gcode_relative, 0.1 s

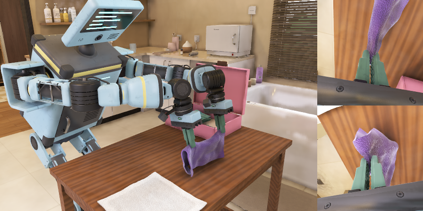R 652 18 850, 22 5 -97, -96 21 -21, 5. L 688 196 850, 22 -2 -98, -95 21 -22, 4. Base. Camera 1095 -743 1287, -58 75 -31, 80 60 -3

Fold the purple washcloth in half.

T1 G91 G1 X-2.3 Y-1.0 Z3.9 A0.1 B-0.7 C0.0 S6.7
T2 G91 G1 X-2.7 Y-1.0 Z3.8 A0.1 B-0.8 C0.0 S0.0
